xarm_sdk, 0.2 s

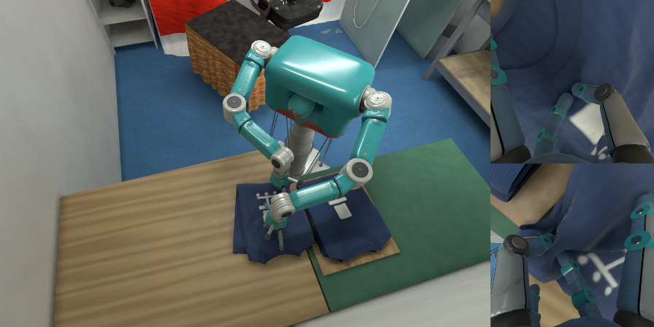R 467 92 33, 10 10 -99, 79 -62 2, 4, tips 0 -32 122, 85 0 117, 0 -15 117, -76 0 122. L 622 157 32, 7 -5 -100, 77 -63 8, 3, tips 0 9 123, 95 0 109, 0 -8 122, -96 0 109. Base. Camera 971 255 1132, -42 -28 -86, -56 83 0
right.set_servo_cartesian([466.5, 92.3, 32.7, 179.1, -7.8, 52.0])
right.set_gripper_position(26)
right.move_thumb(0.0, -31.7, 122.5)
right.move_index(85.4, 0.0, 117.3)
right.move_middle(0.0, -14.5, 117.3)
right.move_ring(-75.7, 0.0, 122.0)
left.set_servo_cartesian([621.7, 156.7, 31.7, 175.2, -0.4, 50.7])
left.set_gripper_position(23)
left.move_thumb(0.0, 8.8, 122.8)
left.move_index(95.3, 0.0, 109.2)
left.move_middle(0.0, -8.0, 122.4)
left.move_ring(-95.7, 0.0, 109.1)
base.move(0.0, 0.0, 0.0)

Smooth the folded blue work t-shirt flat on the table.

right.set_servo_cartesian([466.5, 92.3, 32.6, 179.0, -7.8, 52.1])
right.set_gripper_position(0)
right.move_thumb(0.0, 1.4, 104.3)
right.move_index(85.8, 0.0, 117.2)
right.move_middle(0.0, -43.0, 82.4)
right.move_ring(-75.4, 0.0, 122.2)
left.set_servo_cartesian([622.6, 156.8, 31.1, 175.2, -0.4, 50.7])
left.set_gripper_position(38)
left.move_thumb(0.0, 9.2, 122.6)
left.move_index(96.3, 0.0, 108.2)
left.move_middle(0.0, -9.5, 123.1)
left.move_ring(-96.7, 0.0, 108.2)
base.move(-0.1, 0.0, 0.0)
